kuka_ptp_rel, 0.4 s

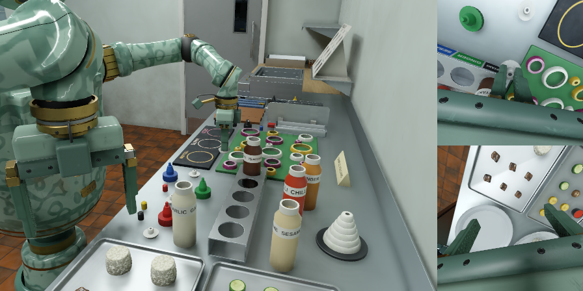R joints 122 68 -97 114 -119 127 -128, 403 -330 1138, 0 0 -100, 76 65 0, 110. L joints 108 54 -106 111 122 -96 94, 451 259 1001, 0 -1 -100, -17 99 -1, 13. Torso joints 343. Base. Camera 655 -624 1387, -22 89 -39, 97 25 2

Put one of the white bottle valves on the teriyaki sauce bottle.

L: PTP_REL {A1 7.79, A2 -7.79, A3 -0.55, A4 -14.07, A5 11.70, A6 -6.86, A7 9.94}
L: GRIP(9.2)
